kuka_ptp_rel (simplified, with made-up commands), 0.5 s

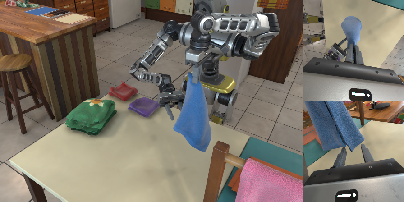R joints 44 20 -59 105 -151 39 21, 503 95 987, 58 75 -31, 79 -61 0, 45. L joints 132 19 -121 60 -50 98 124, 518 164 1195, 0 0 -100, 100 2 0, 4. Torso joints 414. Base. Camera 1286 509 1659, -68 -48 -56, -58 81 1

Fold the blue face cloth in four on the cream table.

R: PTP_REL {A1 2.11, A2 -4.76, A3 -2.09, A4 -8.00, A5 -1.05, A6 -3.30, A7 0.00}
L: PTP_REL {A1 -0.01, A2 0.04, A3 -0.01, A4 0.13, A5 -0.02, A6 -0.09, A7 0.06}
L: GRIP(0.0)
